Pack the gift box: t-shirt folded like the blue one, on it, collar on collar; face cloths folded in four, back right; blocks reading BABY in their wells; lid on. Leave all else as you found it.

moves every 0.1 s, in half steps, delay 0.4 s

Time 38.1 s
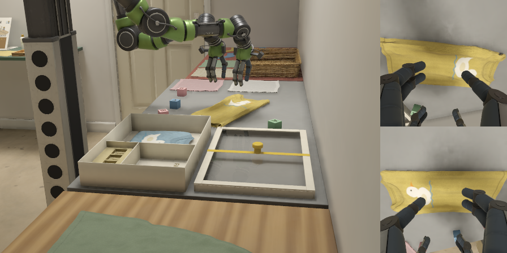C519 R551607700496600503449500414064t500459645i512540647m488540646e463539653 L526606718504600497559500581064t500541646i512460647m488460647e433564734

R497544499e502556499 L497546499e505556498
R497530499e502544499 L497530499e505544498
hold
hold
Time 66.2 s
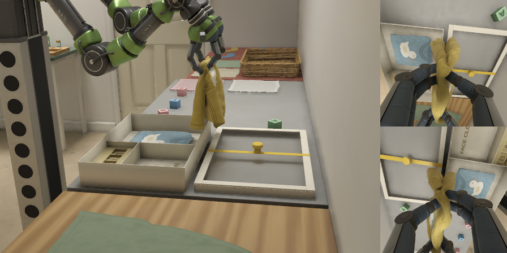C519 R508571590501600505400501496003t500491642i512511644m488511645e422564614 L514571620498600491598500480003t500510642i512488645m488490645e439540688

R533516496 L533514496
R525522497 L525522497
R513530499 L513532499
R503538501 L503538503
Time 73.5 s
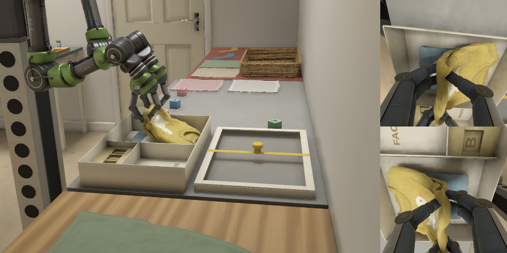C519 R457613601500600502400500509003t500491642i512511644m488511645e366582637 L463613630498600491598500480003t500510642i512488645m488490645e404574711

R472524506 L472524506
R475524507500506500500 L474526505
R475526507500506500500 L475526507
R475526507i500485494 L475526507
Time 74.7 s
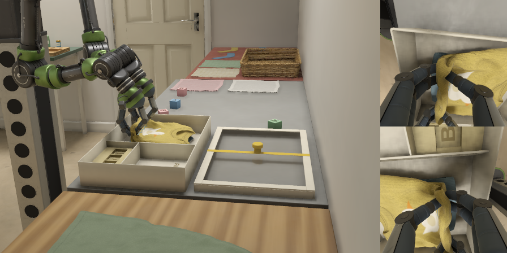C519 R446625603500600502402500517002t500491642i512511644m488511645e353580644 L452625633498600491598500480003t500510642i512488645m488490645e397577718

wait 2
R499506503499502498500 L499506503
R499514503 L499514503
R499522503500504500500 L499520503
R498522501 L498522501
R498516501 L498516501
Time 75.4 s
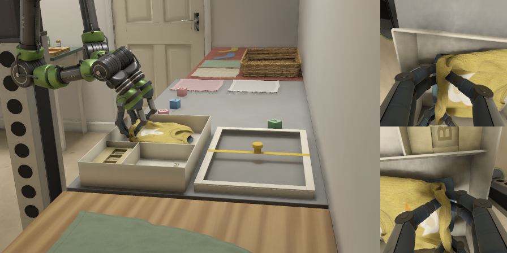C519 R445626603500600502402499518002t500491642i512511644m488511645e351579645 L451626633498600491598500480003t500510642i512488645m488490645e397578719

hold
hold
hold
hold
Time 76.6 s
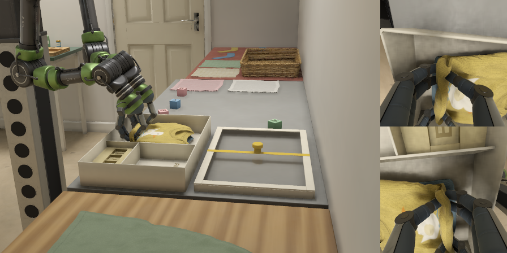C519 R445630603500600502402500520002t500491642i512511644m488511645e351579645 L451630633498600491598500480003t500510642i512488645m488490645e397578719

Rt500517491i500486494
Rt500516492i500487495m500486494
Rt500511495i500491497m500490496 L499498503t500488494i500512495m500511495
Rt500508497i500493498m500493497 Lt500490496i500510496m500508496
Rt500506498i500495498m500495498 L499496503t500493497i500508497m500506497
Rt500499500i500499500m500499500 Lt500499500i500502499m500501499
Rt500493502i500504501m500504501 Lt500506502i500497501m500496501
Rt500492502i500505501m500505501 Lt500507503i500495501m500495501
Rt500492502i500505501m500505501 Lt500507502i500496501m500495501
Ri500504501 Lt500506502i500496501m500496501
Rt500496501i500504501m500504501 Lt500505501i500496501m500496501
Rt500498500i500503500m500503500 Lt500502500
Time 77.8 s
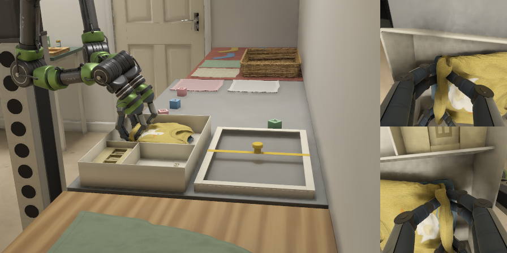C519 R445630603500600502402500520007t500488644i512512646m488513646e351579645 L451630633498600491598500480008t500512643i512487646m488487645e397578719

Rm500502500 Li500499500
Rt500499500 Li500499500m500499500
R499496503t500497500i500503500m500503500 Lt500503500i500497500m500497500
hold
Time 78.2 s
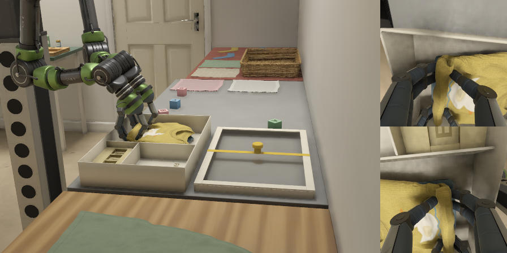C519 R445630603500600502402500520019t500481645i512517647m488517647e351579645 L451630633498600491598500480019t500519646i512482647m488483647e397578719

hold
Rt500498500
Rt500496500i500503500m500503500 Lt500504500i500497500m500497500
Ri500503500m500503500
hold
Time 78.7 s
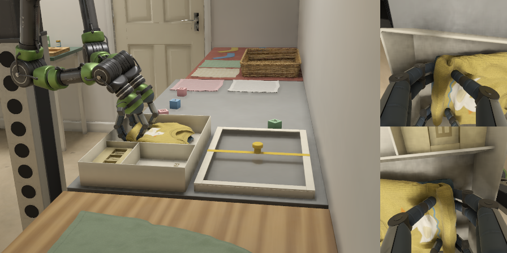C519 R445630603500600502402500520027t500478645i512522647m488522647e351579645 L451630633498600491598500480027t500523646i512478647m488478647e397578719

Ri500502500m500502500 Lt500501500
Rt500497500i500504500m500503500 Lt500503500i500497499m500496499
Rt500497500i500503500m500503500 L498496501
hold
R496498502t500498500i500501500 Lt500502500i500498500
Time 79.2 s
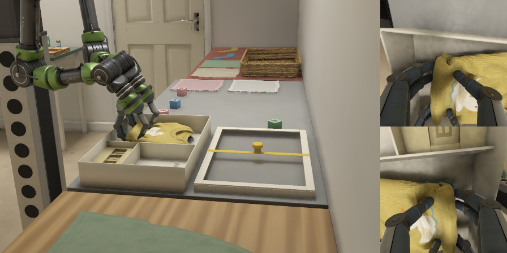C519 R445630603500600502402500520033t500474645i512525647m488525647e351579645 L451630633498600491598500480033t500526646i512475647m488475647e397578719

R495492502t500498500i500501500m500502500 L495494502i500498500
R490486502i500502500 L491488504t500502500i500498500m500499500
R486480504t500498500m500502500 L486482504t500502500i500498500m500498500
R485478505i500502500 L485478505t500502500i500498500
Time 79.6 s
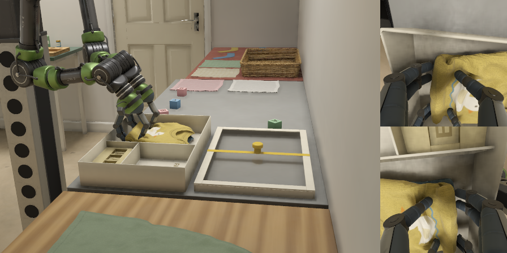C519 R445630603500600502402500520039t500472645i512528647m488528647e351579645 L451630633498600491598500480039t500529646i512473646m488472646e397578719

R486474504t500498500i500502500m500502500 L486474504t500502500i500498500m500497500
R493468503 L491468504i500498500
R496464502t500497500i500503500m500503500 L495466504t500503500i500497500m500497500
R498462501 L499462503
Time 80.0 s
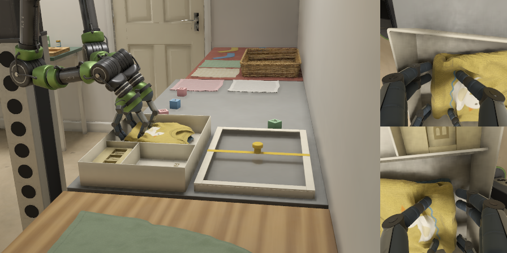C519 R444628603500600502402500520042t500470645i512529647m488529647e350579645 L450628633498600491598500480042t500530646i512471646m488471646e397578719

R503462501 L501464502
R506464499 L506464499
R511466500 L511466500
R511466500 L513464499
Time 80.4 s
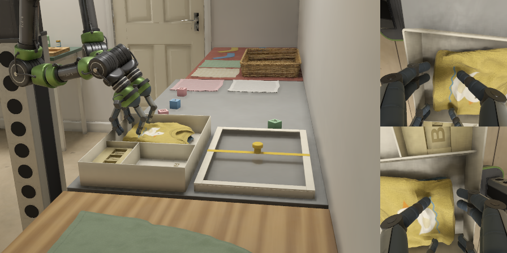C519 R443623604500600502402500520047t500467645i512532647m488532647e349579646 L449623633498600491598500480048t500533646i512468646m488468646e396578719

R513466501 L513464499
R513466501 L513466499
R513466499 L513468499
R513466499 L513468499
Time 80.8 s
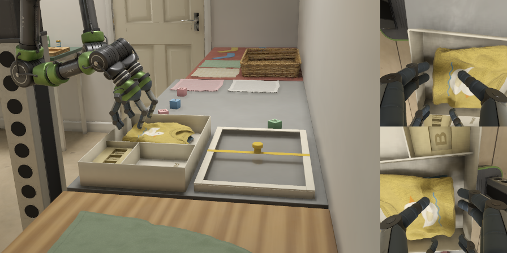C519 R444618603500600502402500520049t500466645i512533647m488533647e351579645 L450618633498600491598500480050t500534646i512467646m488467646e397578718

R511472500 L511472500
hold
hold
hold
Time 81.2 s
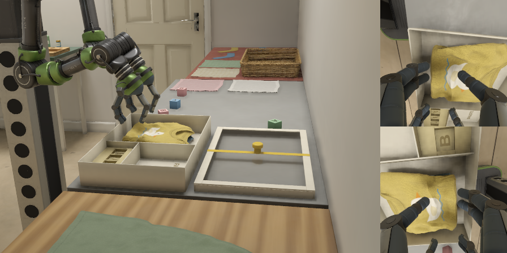C519 R446613603500600502402500520049t500466645i512533647m488533647e354580643 L452613632498600491598500480050t500534646i512467646m488467646e398577716

hold
R503498497500500504500t500498500i500502500m500502500 L504498505502500504500t500502500i500498500m500498500
R507498490501500508500t500496500i500504500m500504500 L510498507501500508500t500504500i500495500m500496500
R511498486501500513500t500494500i500506500m500506500 L515498509504500514500t500505500i500494500m500495500
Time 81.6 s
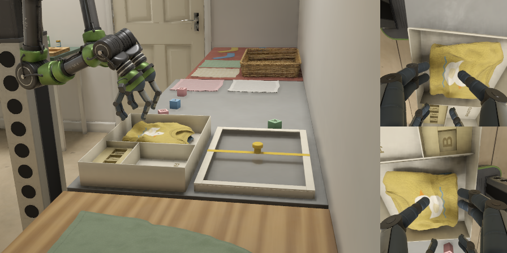C519 R448610603500600502402500520049t500466645i512533647m488533647e356581642 L454610632498600491598500480050t500534646i512467646m488467646e399576715

R511498486502500514500t500496500i500504500m500504500 L517498508505500515500i500496500
R513498485502500514500t500495500i500506500m500506500 L518498510507500515500t500505500i500495500m500494500
R511498486502500514500i500504500m500504500 L516498510504502514500
R511496486502500514500t500494500i500506500m500506500 L516498510504502514500t500506500i500494500m500494500
R511496486502500514500t500496500i500504500m500504500 L516496510504500514500t500504500i500496500
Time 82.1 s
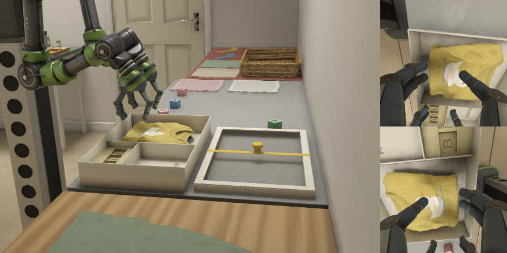C519 R448610602497600502402496519056t500463645i512536647m488536647e360581640 L455610633495600492598504480056t500537646i512463646m488464646e401576714

R511498486502500514500t500494500i500506500m500506500 L518496510505500515500t500506500i500494500m500494500
R513498485502500514500t500496500i500504500m500504500 L518498510507500515500t500504500i500496500m500496500
R513498485503500516500t500494500i500506500m500506500 L518498510507500515500t500506500i500494500m500494500
R511496486503500516500t500496500i500504500 L516498510506502513500t500504500i500496500m500496500
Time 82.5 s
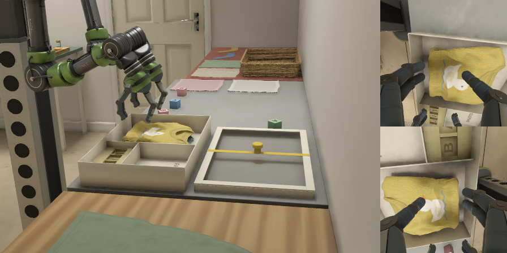C519 R450610599489599503403488519067t500457645i512542647m488541647e367582637 L458610634487599495597512480067t500543646i512458646m488458646e404574712

R511496486502500514500t500494500i500506500m500506500 L516498510504502514500t500506500i500494500m500494500
R511498486502500514500t500496500 L518496510504500514500t500504500i500496500m500496500
R511498486502500514500t500495500i500506500m500506500 L516498510505500515500t500505500i500494500m500494500
R513498485500500515500t500496500 L518498510505500515500i500496500m500496500
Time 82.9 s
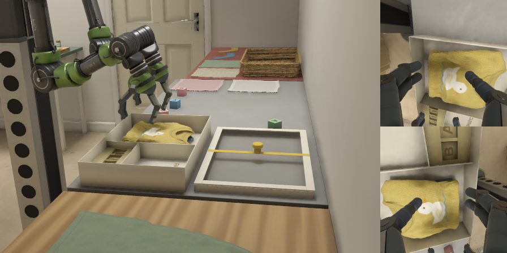C519 R452610597481598505404480519079t500451645i512547647m488547647e373582633 L460610635479598498596520480078t500548646i512453646m488453646e408572709

R513498485500500515500t500494500i500505500m500505500 L518498510505500515500t500506500i500494500m500494500
R513496485502500514500i500504500m500504500 L518498510504502514500t500504500i500496500m500496500
R511496486502500514500t500495500i500506500m500505500 L518496510504502514500t500506500i500494500m500495500
R511496486502500514500t500496500m500505500 L516498510506502513500i500496500m500496500
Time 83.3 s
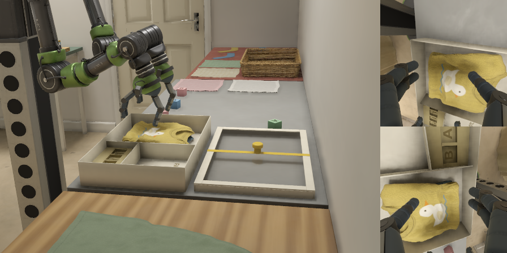C519 R454610594473596506406472519090t500446645i512553647m488553647e380582630 L463610637472596501594528481090t500554646i512447647m488447646e412570707

R511496486502500514500t500495500i500505499m500506499 L516498510506500513500t500506500i500495500m500494500
R511498486502500514500t500495500i500504499 L516498510507500515500i500496500
R513498485502500514500t500495500i500505500m500505500 L516498510505500515500t500505500i500495500m500495500
R511498486502500514500i500504500m500504500 L518496510505500515500t500504500i500495500m500496500
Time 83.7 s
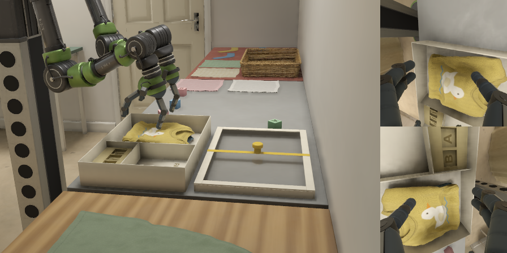C519 R456610592465593507408464518102t500440646i512559647m488559647e386580627 L466610638464593504591536481102t500560646i512441647m488441647e416568705

R511498486502500514500t500495500i500505500m500505500 L518498511504500514500t500505500i500495500m500495500
R511496486502500514500i500504500 L518498510504500514500t500504500i500496500m500496500
R511498486503500516500t500495500i500505500m500505500 L516498510504502514500t500505500i500495500m500495500
R511496486502500514500 L515498509504502514500i500497500
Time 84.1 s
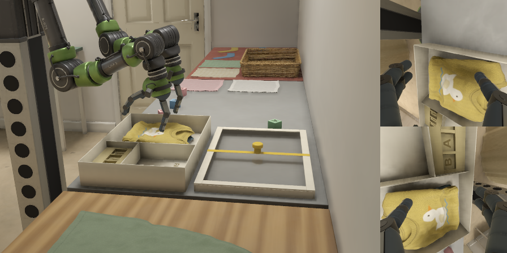C519 R458610589458590509412457518114t500433645i512565646m488565647e392579624 L468610639457590507588543482114t500566646i512435647m488435647e420565703

R507498492 L510498508
L505498506502500505500
R500498500 L500498504
hold
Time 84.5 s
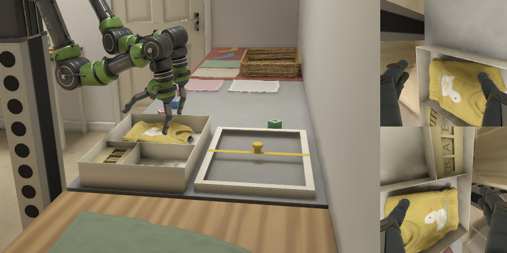C519 R460610587451587510415450517124t500429645i512570646m488570646e398577621 L471610640451587509585550483125t500572646i512429647m488430646e425561701

hold
hold
R503508501 L501508502
R504518498 L503518503
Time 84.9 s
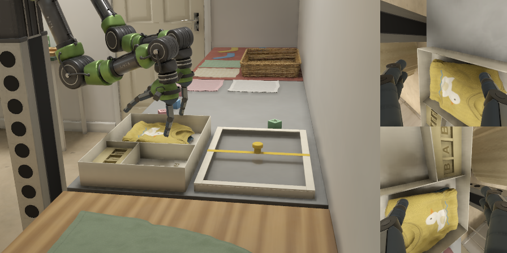C519 R461610585447584511418446517126t500426645i512573646m488573647e401576620 L472610641447584511582555483126t500575646i512427647m488427646e427559700

R505526498 L505526502
R505530498 L507530501
R502532499 L505534502
R500536500 L501536502
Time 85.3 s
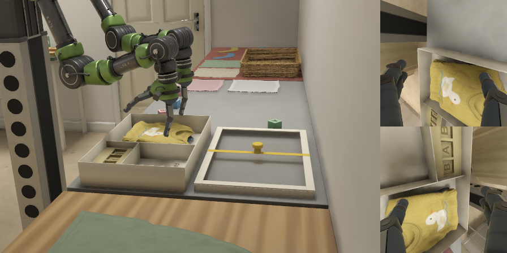C519 R461610585447584511418446517126t500426645i512573646m488573647e401576620 L472610641446584511582555483126t500575646i512427647m488427646e427559700

R499538503 L499538503
R499538503 L499538503
R499538503 L499538503
R497538503 L499538503
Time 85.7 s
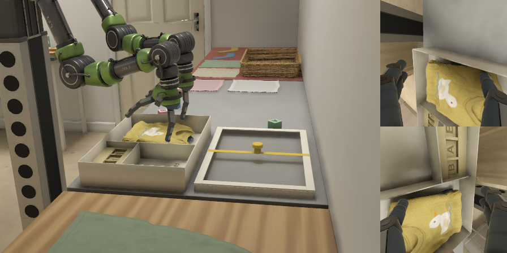C519 R462614585447584511418446517126t500426645i512573646m488573647e401576619 L474614641446584511582555483126t500575646i512427647m488427646e428559700

R496538502 L497538503
R496536502 L497536503
R498526501 L497526503
hold
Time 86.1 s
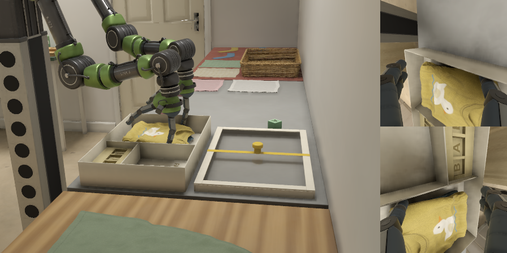C519 R462620585447584511418446517126t500426645i512573646m488573647e401576620 L474620641446584511582555483126t500575646i512427647m488427646e428558700

R499504503500500500500 L498506501
hold
hold
hold
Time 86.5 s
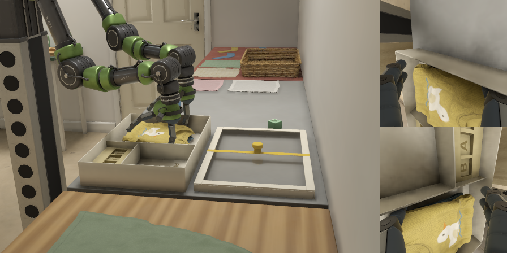C519 R462626584447584511418446517126t500426645i512573646m488573647e400576620 L474626641446584511582555484126t500574646i512427647m488427646e429558699

hold
hold
R499498507 L497498499
R501498513 L498496495
R501496517 L496496491
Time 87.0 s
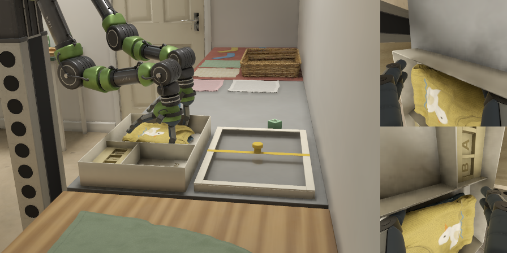C519 R462627585447584511418445517126t500426645i512573646m488573647e400576620 L474627641447584511582555483126t500574646i512427647m488427646e429558699

R502496519 L496496491
R502496519 L495496489
R502496519 L495494489
R502494519 L495494489
R502492519 L496492491
